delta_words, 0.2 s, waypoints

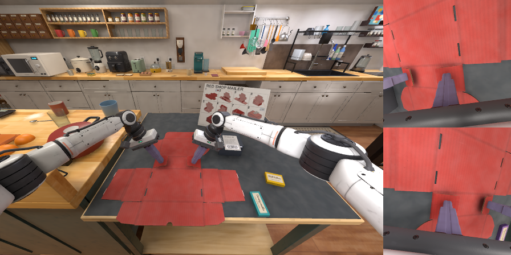R 13 491 429, -40 92 0, -92 -40 1, 0. L -154 490 431, 40 91 -1, -91 40 1, 0. Base. Head 0 34. Camera 518, 0 57 83, 100 0 0

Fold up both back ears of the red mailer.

R left 4 down 9 tipaway 0 L right 4 down 8 tipaway 0 B500500500
